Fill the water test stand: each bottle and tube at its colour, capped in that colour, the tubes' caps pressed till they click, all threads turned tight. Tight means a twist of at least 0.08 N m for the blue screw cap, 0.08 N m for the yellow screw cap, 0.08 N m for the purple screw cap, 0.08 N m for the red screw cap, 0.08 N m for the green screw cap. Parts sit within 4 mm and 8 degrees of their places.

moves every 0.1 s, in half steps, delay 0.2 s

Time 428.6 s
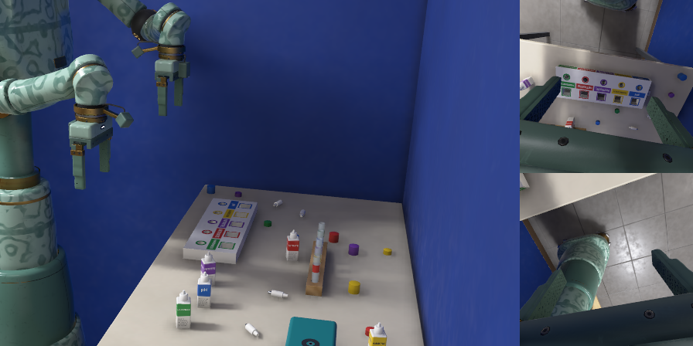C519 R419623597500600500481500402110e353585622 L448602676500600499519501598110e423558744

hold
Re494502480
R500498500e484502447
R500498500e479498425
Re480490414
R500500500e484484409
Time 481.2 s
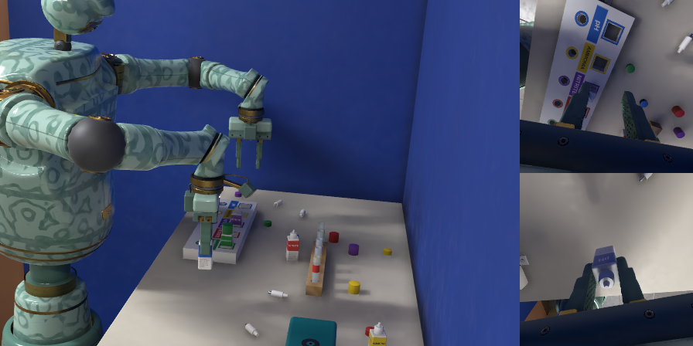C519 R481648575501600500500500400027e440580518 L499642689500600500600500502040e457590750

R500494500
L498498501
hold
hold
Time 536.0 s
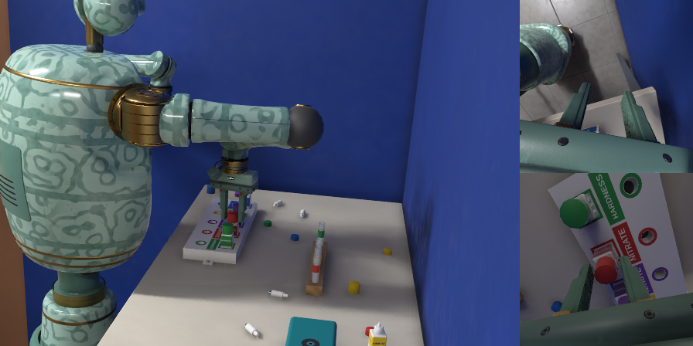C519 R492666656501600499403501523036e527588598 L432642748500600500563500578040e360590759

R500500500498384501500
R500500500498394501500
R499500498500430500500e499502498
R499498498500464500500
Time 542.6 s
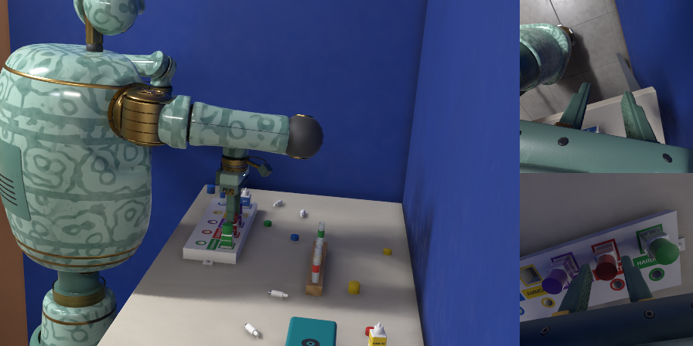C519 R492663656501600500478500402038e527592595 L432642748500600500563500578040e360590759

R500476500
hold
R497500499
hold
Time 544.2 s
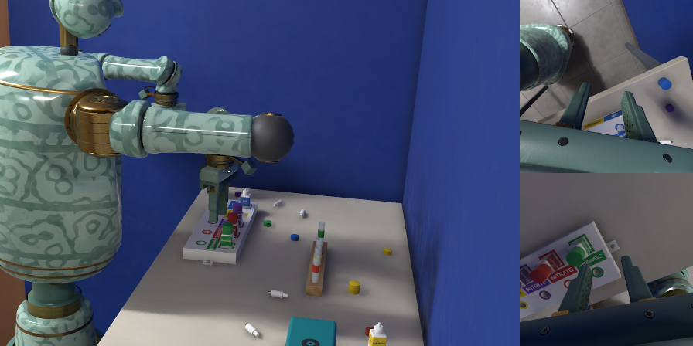C519 R485653628500600500464500407038e510585562 L439642728500600500574500568040e369590750

hold
hold
hold
hold
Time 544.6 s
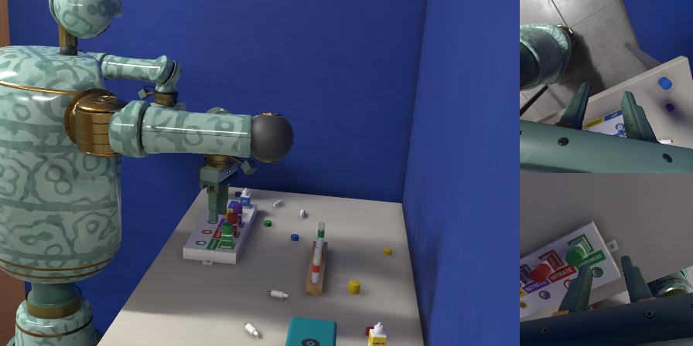C519 R484653628500600500464500407038e510585562 L439642727500600500574500568040e369590750

R525500483500494500508
R553500463500486500500
R579500443500474500500
R594500429500462500500
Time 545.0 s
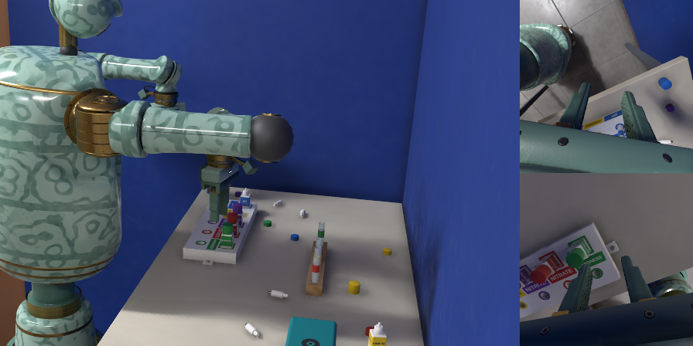C519 R486653626501600500466500406046e510585559 L438642728500600500574500568040e369590750

R596502421500458500500
R595502419500460500500
R595502417499468498500
R594502413499480498500
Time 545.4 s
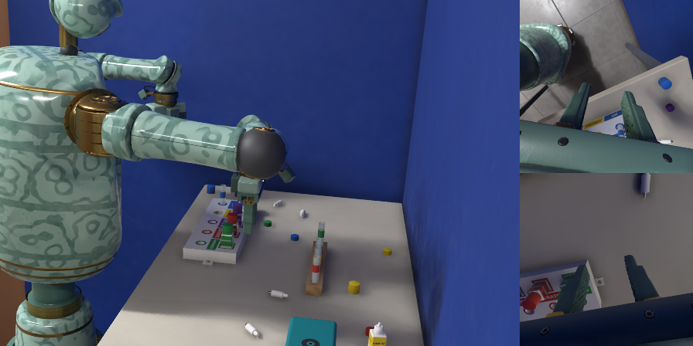C519 R506654611500600500491500400046e505588540 L439642727500600500574500568040e369590750

R590502408499490498500
R586504406
R584504405
R581504404
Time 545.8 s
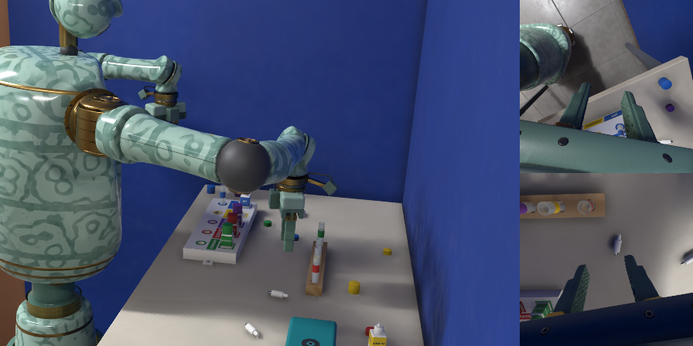C519 R526654592500600500507500400046e498589526 L438642727500600500574500568040e369590750

R577504401
R574504399
R570506396
R569508394
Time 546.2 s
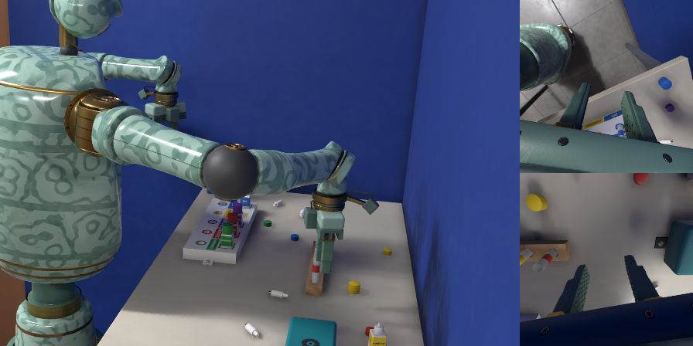C519 R544655570500600500508500400046e494589519 L438642727500600500574500568040e369590750

R565512394
R557512401
R544516421
R531516446
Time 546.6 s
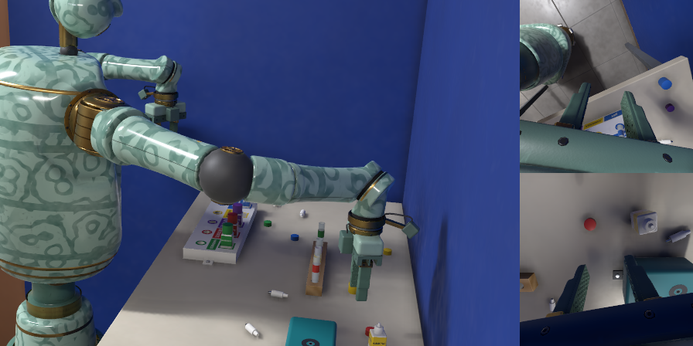C519 R559657546500600501508501400046e493591518 L439642727500600500574500568040e369590750

R514510475
hold
R501500502
hold
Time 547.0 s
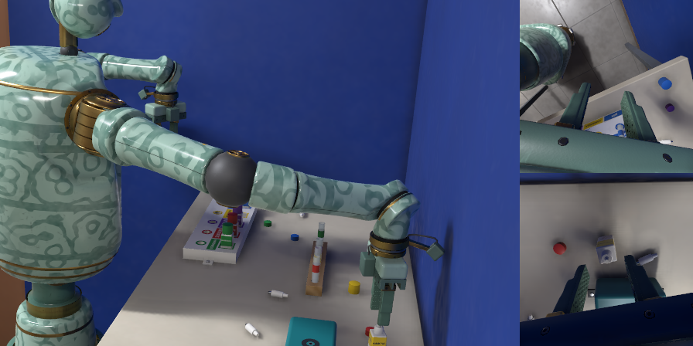C519 R566660533500600500508500400046e495593521 L439642727500600500574500568040e369590750

R500502500
R500516500500502500500
R500530500500504500500
R501544502
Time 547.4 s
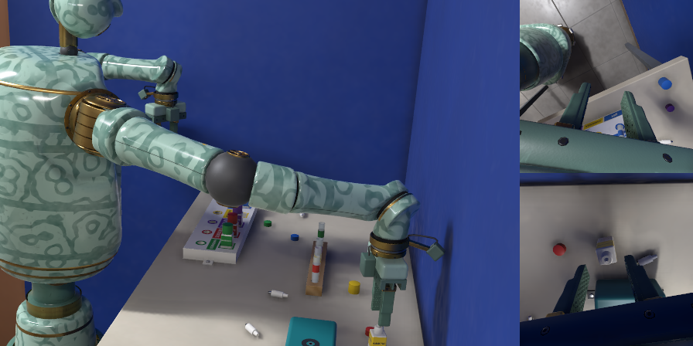C519 R566660533500600500508500400046e495593521 L439642727500600500574500568040e369590750

R502552499500502500500e512514519
R499544498
R500526500
R500512500
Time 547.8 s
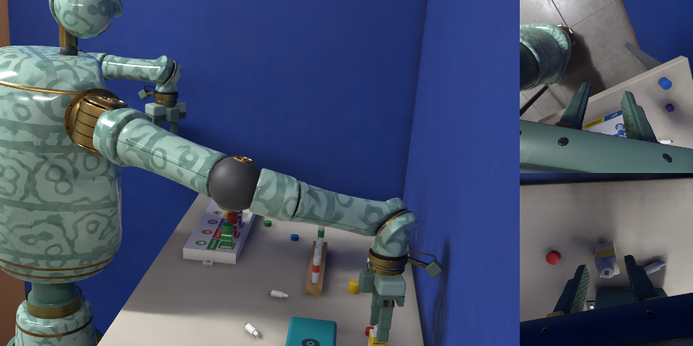C519 R566670533500600500506500400046e497596524 L439642727500600500574500568040e369589750

hold
hold
R498498501500500500460
R497498499500500500460
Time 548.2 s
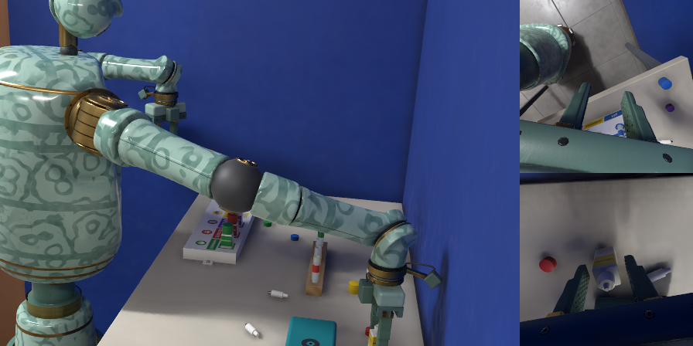C519 R566673533500600500505500400046e497597526 L439642727500600500574500568040e369589750

R499500498500500500471
R500500500
R500494500
R500468500
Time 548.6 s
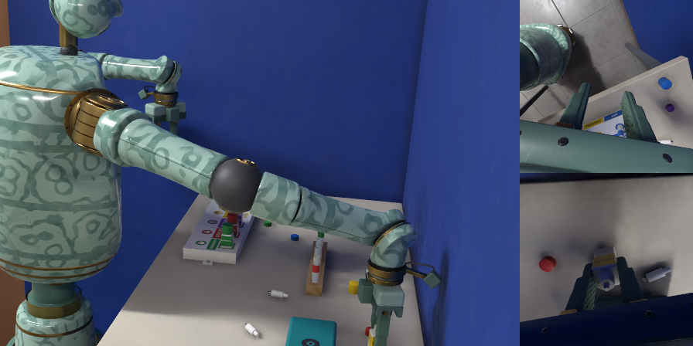C519 R566673533500600500505500400027e497597525 L438642727500600500574500568040e369589750

R500434500
R500402500
R500386500
R500402500
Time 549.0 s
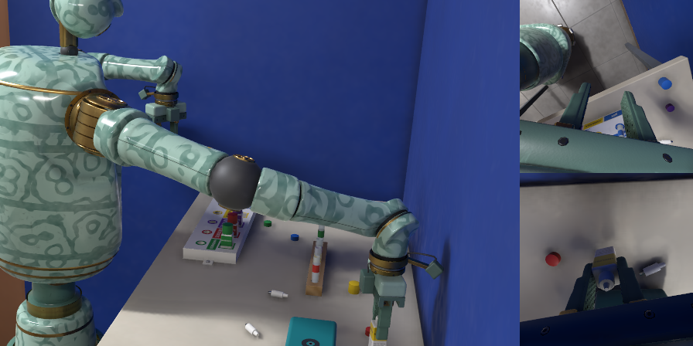C519 R566666533500600500505500400027e496594523 L439642727500600500574500568040e369589750

R499430498
R500462500
hold
hold
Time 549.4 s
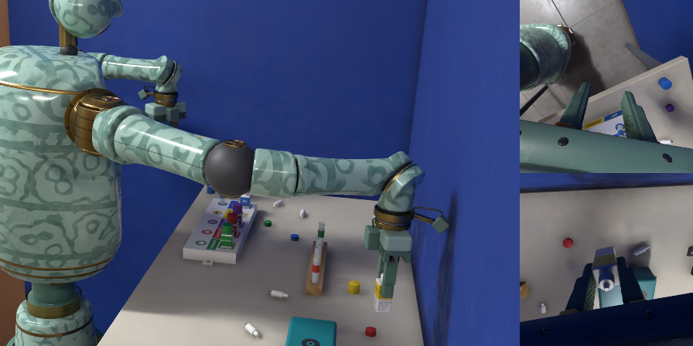C519 R566645533500600500505500400027e495588520 L438642727500600500574500568040e369589750

hold
B502502500
B507509500
B513518500
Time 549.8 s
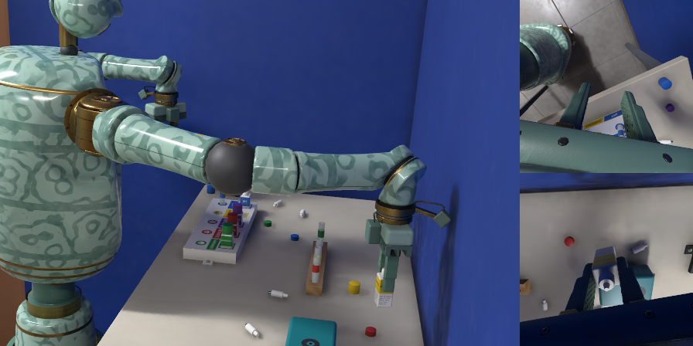C519 R566644533500600500505500400027e495587521 L439642727500600500574500568040e369589750

B517523500
B518523501
B514519501
B508511500
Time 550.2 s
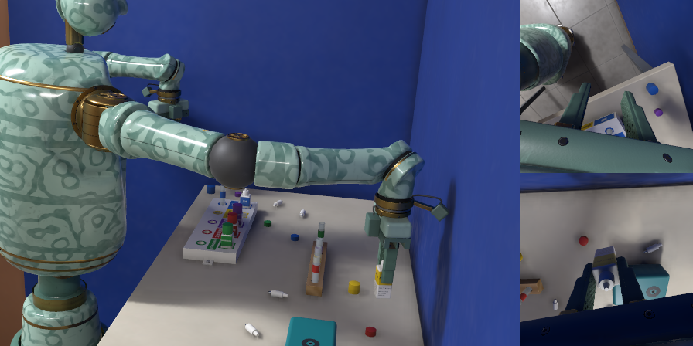C519 R568644543500600500505500400027e496587529 L440642738500600500574500568040e370589758

hold
hold
hold
hold
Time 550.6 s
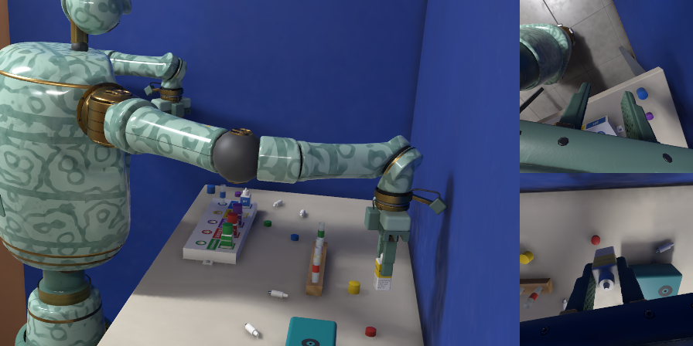C519 R568644548500600500505500400027e497587536 L440642743500600500573500568040e371589765

hold
R487488523
R475480547
R461478572
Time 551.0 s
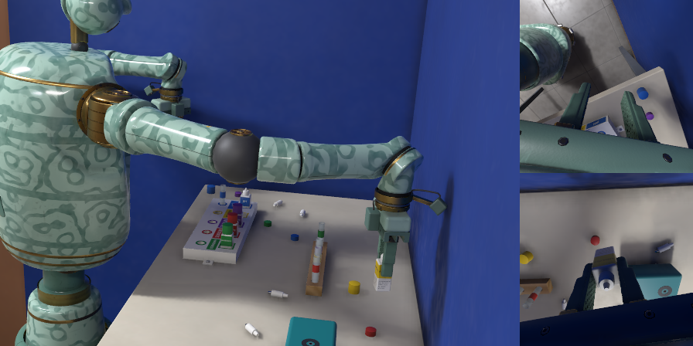C519 R568644549500600500505500400027e497587536 L440642742500600500573500568040e371589764

R449480594
R446484605
R446486605
R444490605
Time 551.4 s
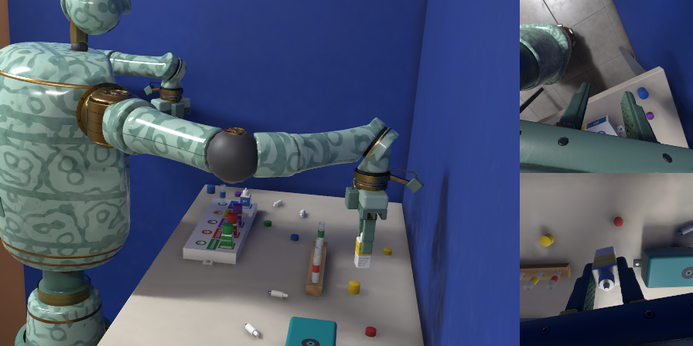C519 R559640567501600500505500400027e495586533 L440642742500600500573500568040e371589764

R443492608
R445492607501496502500
R445494607501492502500e525490539
R443496608501486502500e530488550
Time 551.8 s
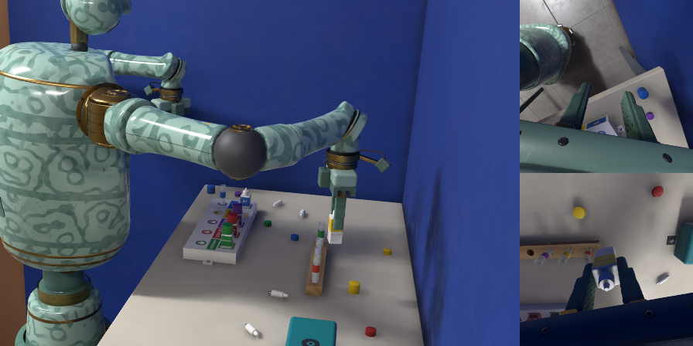C519 R547638590500600500506500400027e497585536 L440642742500600500573500568040e371589764

R444498605503480501500
R445500607502472499500
R445500607500464500500
R444502605501456502500
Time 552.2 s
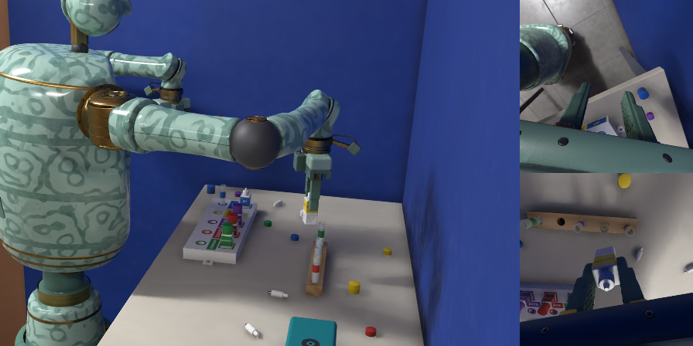C519 R536637614500600500518500402027e504584547 L440642742500600500574500568040e371590765

R444504605501450502500
R446508605501446502500
R446510605503442501500
R445514603502442499500
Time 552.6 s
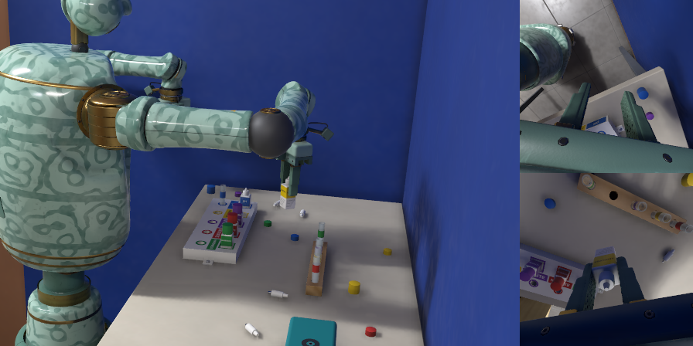C519 R523638638500600499552499414027e510584564 L440642742500600500574500568040e371590765

R446518605502442499500
R448522604502444499500
R447526602502448499500e482536604
R450536598502454499500
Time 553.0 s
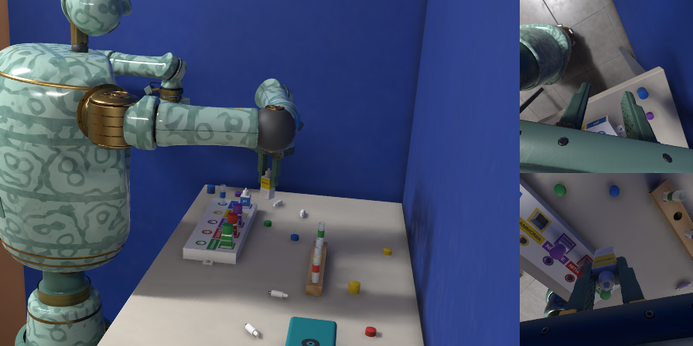C519 R512642661500600499584500445027e512587586 L440642742500600500574500568040e371590765

R450546596503462501500
R457562583502470499500
R466572569502476499500
R479568542502484499500
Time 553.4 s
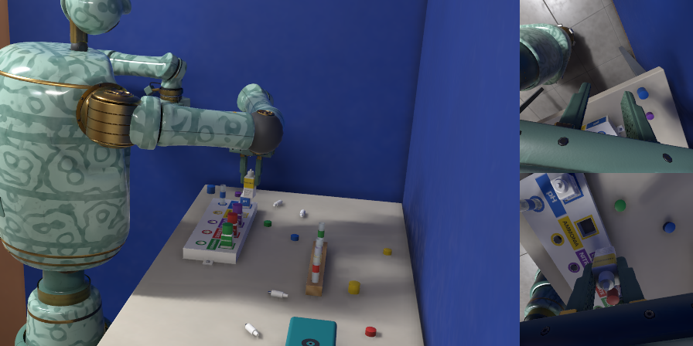C519 R501651683499600499597500475027e507595609 L440642742500600500573500568040e371589764

R491552518502492499500
R500528504
R502510499
R501500497500500500500
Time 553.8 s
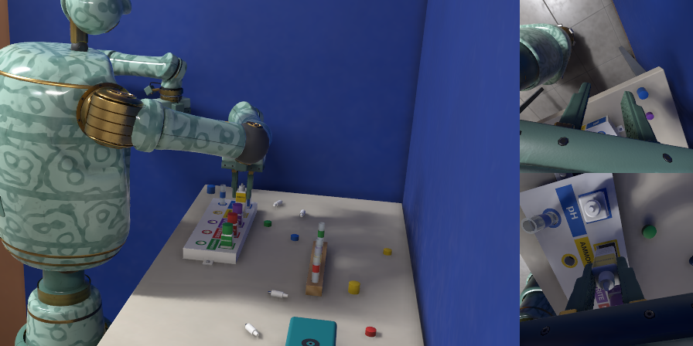C519 R496664691500600499599500486027e500605619 L440642742500600500574500568040e371589764

hold
hold
R501504497
R501508497501500497500
R499514498
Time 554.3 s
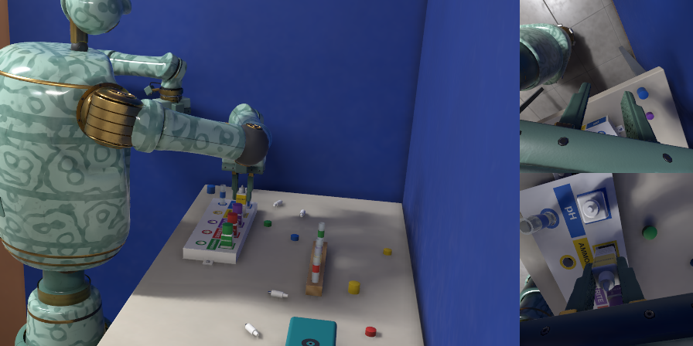C519 R497665691500600499599500486027e499605619 L440642742500600500573500568040e371589764

R499518498
R499522498
R500524500
R500520500
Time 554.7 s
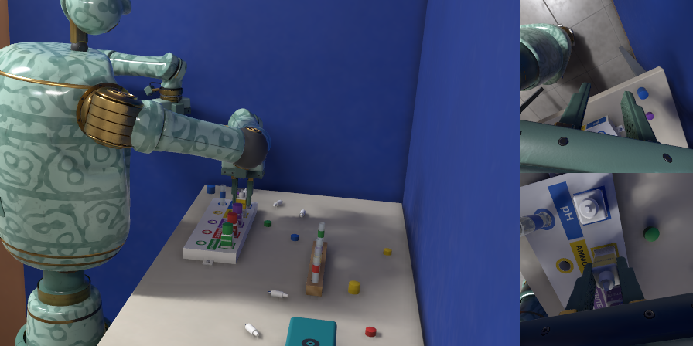C519 R497669691501600499599499486027e499607619 L440642742500600500573500568040e371589764

R499514498
R499506498
hold
R500500500
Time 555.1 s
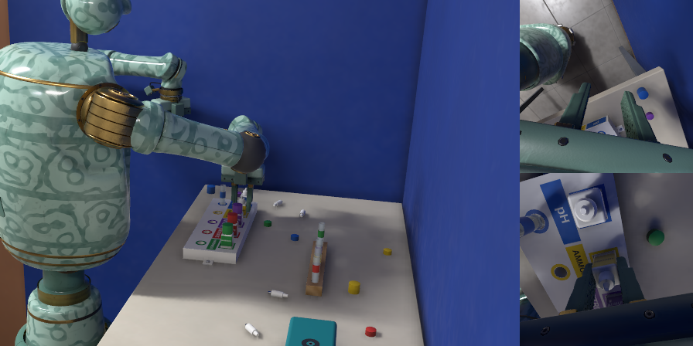C519 R497673691501600499599499486027e498610619 L440642742500600500573500568040e371589764

hold
R500500500500500500513
hold
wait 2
R499494498
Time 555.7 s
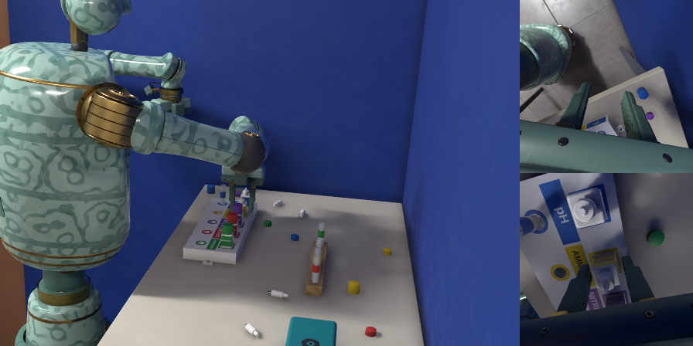C519 R497673691501600499599499486040e498610619 L440642742500600500573500568040e371589764

R499474498
R500448500
R504424498
R512414489
R536430470
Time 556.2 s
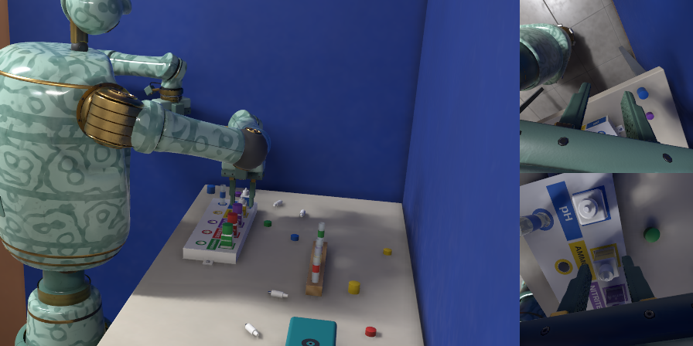C519 R497667691501600500599499486040e499607619 L440642742500600500573500568040e371589764

R562454450
R577478435
R587490428
R588498427
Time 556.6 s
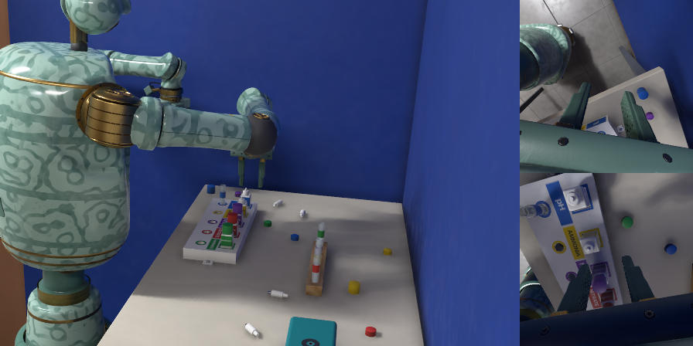C519 R505652685501600500599499486040e505598612 L440642742500600500573500568040e371589764

R587504428
R588508427
R588512430
R586516431
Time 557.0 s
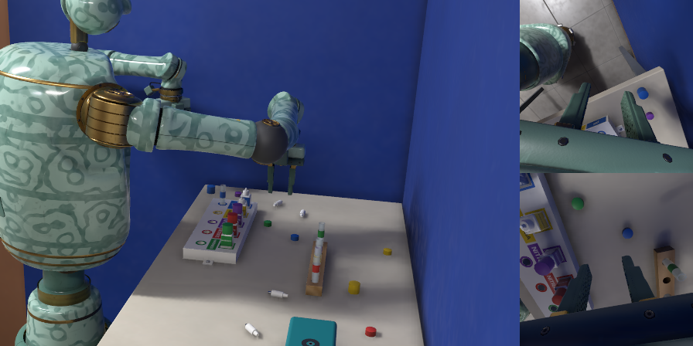C519 R524651668500600500599500486040e509598598 L440642742500600500573500568040e371589764

R577520435
R559526449
R540524468
R518514486
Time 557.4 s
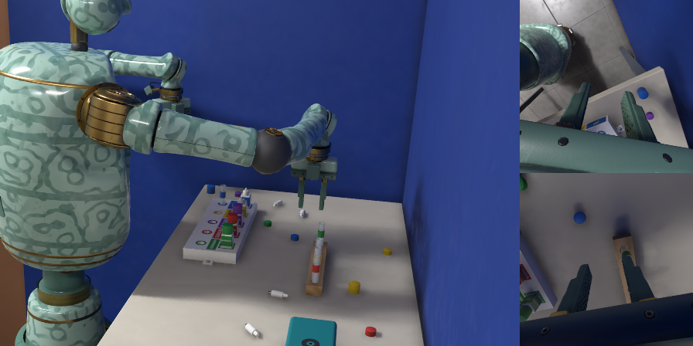C519 R543655653500600500599500486040e510600588 L440642742500600500573500568040e371589764

hold
R500498500
R499498498
R499500498
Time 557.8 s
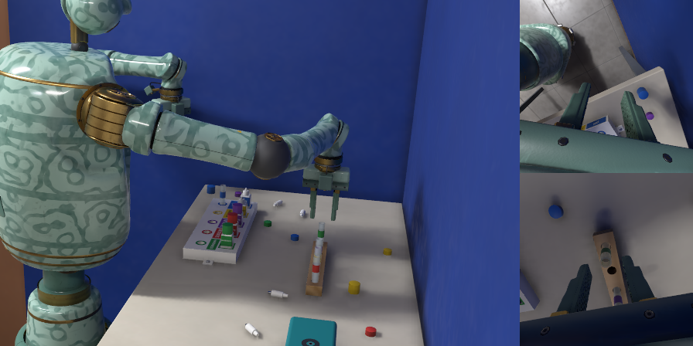C519 R548658649500600499599500486040e510602587 L440642742500600500573500568040e371589764

R500510500
R500518500
R497526499
R497534499
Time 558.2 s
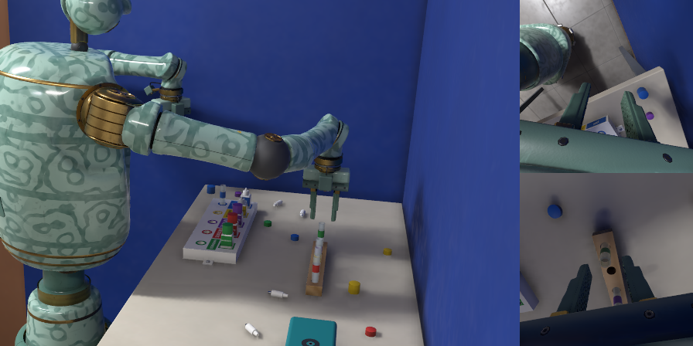C519 R548659648500600499599500486040e510602587 L440642742500600500573500568040e371589764

R499528498501502502500
R500516500
hold
R499502498
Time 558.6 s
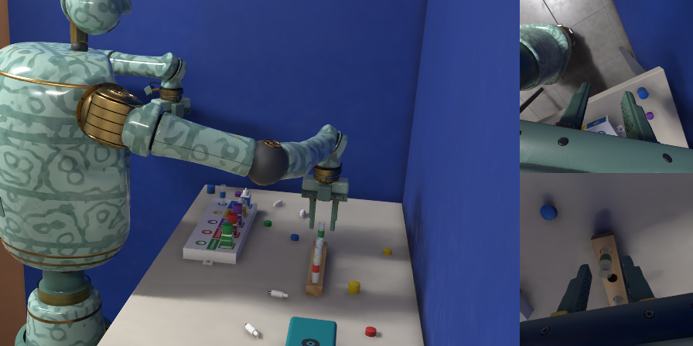C519 R548666648500600500599500486040e509606588 L440642742500600500574500568040e371589764

hold
hold
hold
hold
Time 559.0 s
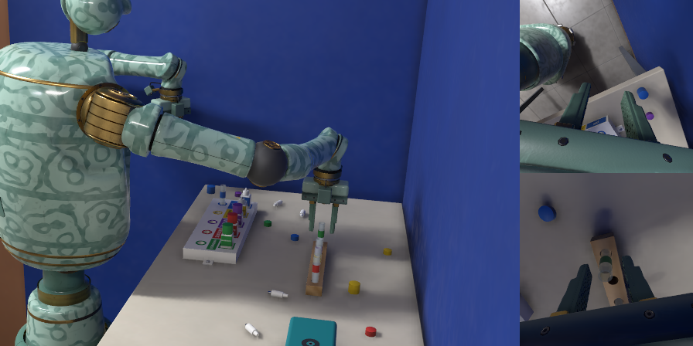C519 R548667648500600500599500485040e509606588 L440642742500600500573500568040e371589764

hold
R499498498
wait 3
R500498500502500499460
hold
hold
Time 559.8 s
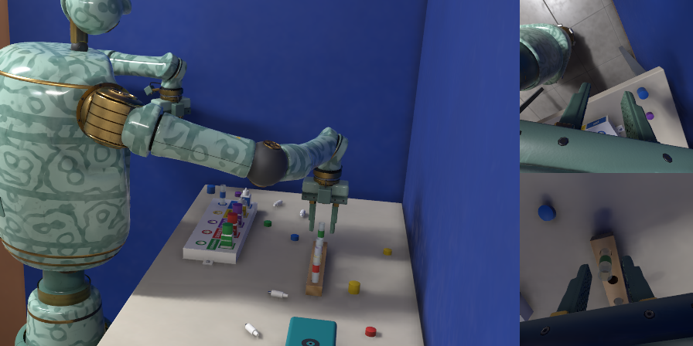C519 R548667648500600500599500485040e509606588 L440642742500600500573500568040e371589764

hold
R497484499
R497458499
R490438498
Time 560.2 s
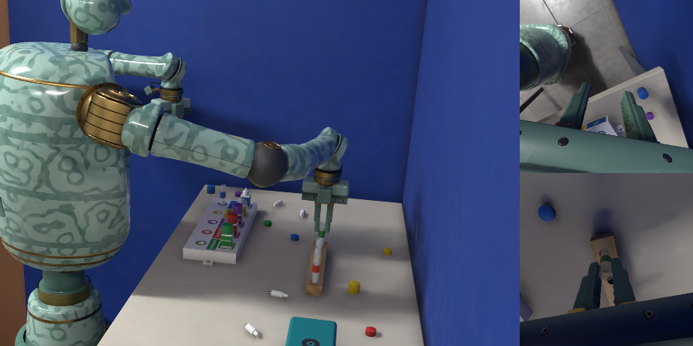C519 R548666648500600500599500485015e509606587 L440642742500600500573500568040e371589764

R476428497
R449432493498498501500
R418440489
R396450486
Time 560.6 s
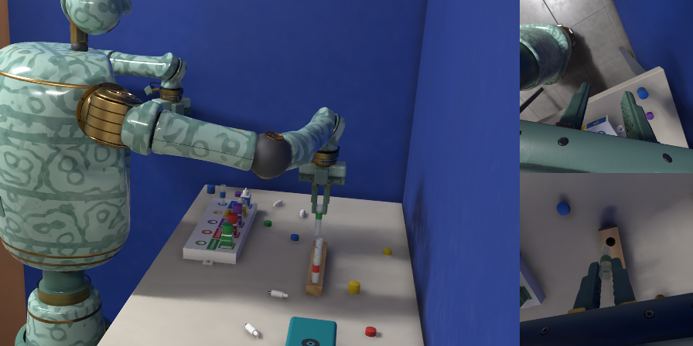C519 R544653648501600501599500486015e510600584 L440642742500600500573500568040e371589764

R389458486
R384466486
R382472485
R380480486499502503500
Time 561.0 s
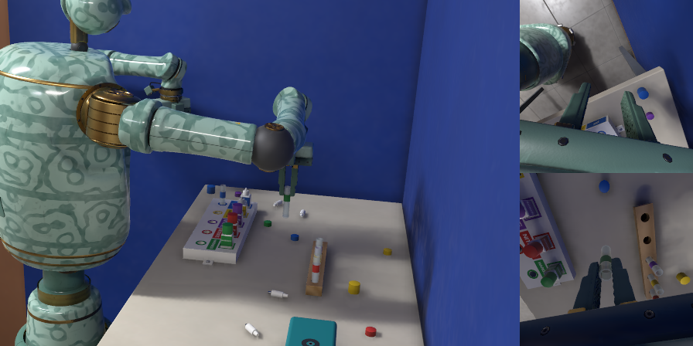C519 R522642645501600500599499486015e511593574 L440642742500600500573500568040e371589764

R380490486e501488502
R383504486e501498515
R385522487e501506524
R397546488e500526527
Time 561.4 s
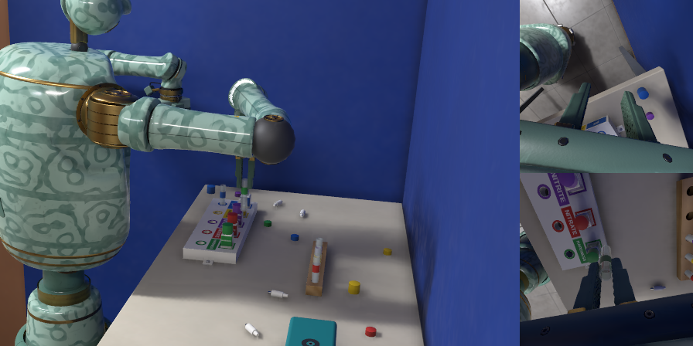C519 R496639643501600500599499485015e511589572 L440642742500600500574500568040e371590764

R420572490
R446578492
R471566497
R488542499
